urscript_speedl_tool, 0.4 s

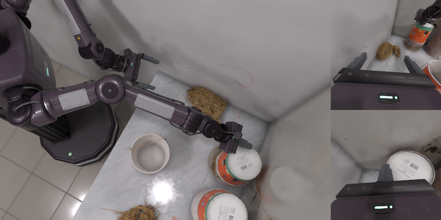R 321 1031 180, 81 53 -24, -32 5 -95, 0. L -46 1019 478, 90 41 -14, -14 -3 -99, 110. Camera 1262, 0 95 30, 100 0 0

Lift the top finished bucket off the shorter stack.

speedl(in_tool([-0.007, 0.001, -0.012, 0.20, 0.00, -0.12]), a=5) # right
rq_move(255) # right
speedl(in_tool([0.000, 0.000, 0.000, 0.00, 0.00, 0.00]), a=5) # left
rq_move(0) # left
